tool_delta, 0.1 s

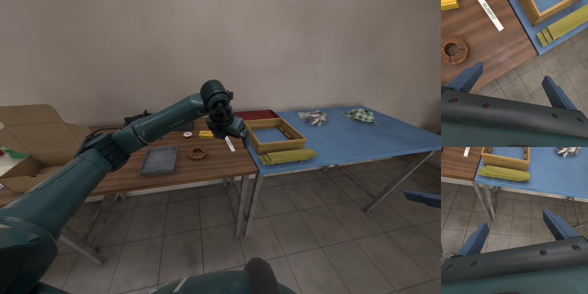R 452 249 205, -12 65 75, 88 -29 38, 100. L 38 299 445, 25 88 41, 85 1 -53, 110. Base. Head 13 37. Camera 492, 0 60 80, 100 0 0

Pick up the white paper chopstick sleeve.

R513487512499495505465 L500500500501499500500
